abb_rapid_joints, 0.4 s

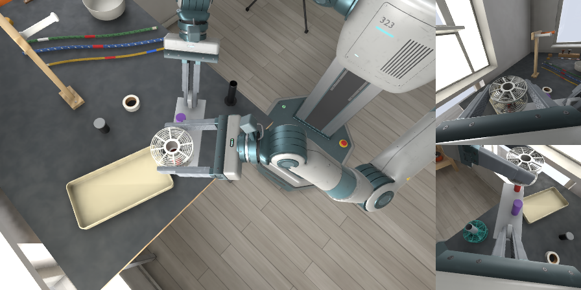R joints -27 106 33 126 -85 53 17, 549 -371 165, 48 28 -83, 50 -87 0, 12. L joints 62 -9 -45 86 -141 58 7, 706 -309 240, 48 -82 -30, -86 -50 0, 91. Torso joints 641. Camera 819 -121 796, -31 -17 -93, -58 81 4
T_ROB_R: MoveAbsJ [-27.1,105.8,32.5,126.0,-85.4,52.9,16.7], vmax, fine, tool0;
T_ROB_R: g_MoveTo 11.5;
T_ROB_L: MoveAbsJ [62.3,-9.3,-45.0,85.8,-140.6,58.0,7.1], vmax, fine, tool0;
T_ROB_L: g_MoveTo 91.3;
Set_torso [640.9];

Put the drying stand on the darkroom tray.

T_ROB_R: MoveAbsJ [-27.0,105.6,32.5,126.1,-85.6,52.8,16.7], vmax, fine, tool0;
T_ROB_R: g_MoveTo 0.0;
T_ROB_L: MoveAbsJ [61.3,-9.0,-45.4,86.1,-140.9,57.3,6.9], vmax, fine, tool0;
T_ROB_L: g_MoveTo 81.6;
